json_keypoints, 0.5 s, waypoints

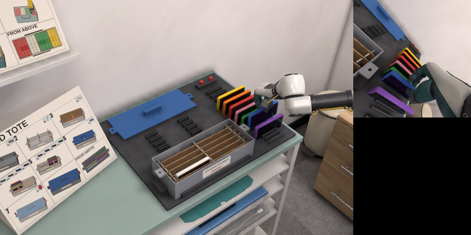R 362 -641 119, -10 -19 -98, 68 -73 7, 6, tips 15 37 124, 24 59 125, 5 58 124, -10 42 57, -20 38 54. Base. Camera 532 546 1106, 10 -74 -67, -99 -12 -1
{"arm": {"points": [373.9, -618.0, 235.9, 353.1, -630.9, 117.6, 371.0, -650.2, 119.5], "thumb": [15.3, 37.1, 123.9], "index": [23.5, 58.6, 125.3], "middle": [4.6, 58.4, 124.4], "ring": [-9.7, 41.8, 56.8], "little": [-20.3, 38.3, 53.7]}, "base": [0.0, 0.0, 0.000]}

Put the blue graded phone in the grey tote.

{"arm": {"points": [433.6, -561.4, 297.8, 406.1, -584.6, 182.9, 419.8, -599.1, 184.3], "thumb": [21.5, 78.0, 99.9], "index": [19.4, 35.6, 114.4], "middle": [5.1, 38.5, 113.0], "ring": [-10.0, 41.4, 56.5], "little": [-19.5, 38.2, 54.1]}, "base": [-0.2, 0.2, 0.000]}
